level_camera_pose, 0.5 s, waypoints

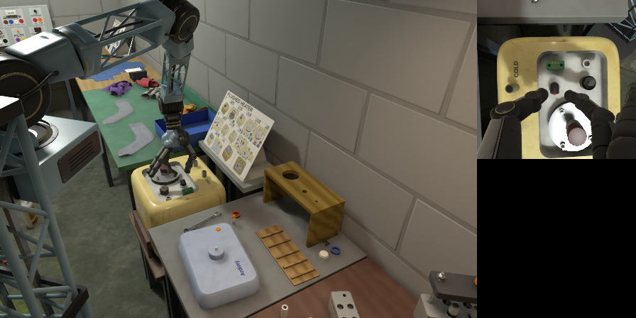R -239 802 1231, 12 95 -30, -91 -2 -41, 30, tips 0 -28 176, 30 125 157, 0 25 178, -30 125 157. Camera 878, 0 52 85, 100 0 0
R440701558512595470409498459030t500500500i500500500m500500500r500500500

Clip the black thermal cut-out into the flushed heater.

R440705558513594470409499458030m500500501
